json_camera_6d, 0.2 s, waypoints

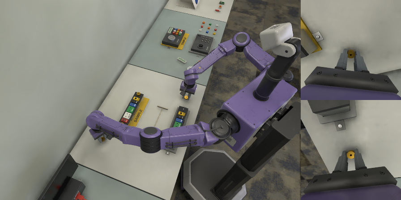R 236 -20 1458, 0 60 80, -93 -29 21, 23. L -276 222 1273, -1 60 80, -78 50 -38, 24. Base. Camera 1178, 1 -59 -80
{"right": {"position": [0.236, -0.020, 1.458], "rotation": [-0.364, 0.747, -0.556, -0.931, -0.294, 0.214], "gripper": 0.023}, "left": {"position": [-0.276, 0.222, 1.273], "rotation": [0.622, 0.632, -0.463, -0.783, 0.496, -0.375], "gripper": 0.024}, "base": [0.000, 0.000, 0.000]}

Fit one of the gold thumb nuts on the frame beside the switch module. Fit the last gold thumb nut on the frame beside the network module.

{"right": {"position": [0.236, -0.023, 1.454], "rotation": [-0.356, 0.750, -0.557, -0.934, -0.288, 0.210], "gripper": 0.014}, "left": {"position": [-0.275, 0.219, 1.269], "rotation": [0.612, 0.638, -0.467, -0.791, 0.488, -0.369], "gripper": 0.014}, "base": [0.000, 0.000, 0.000]}
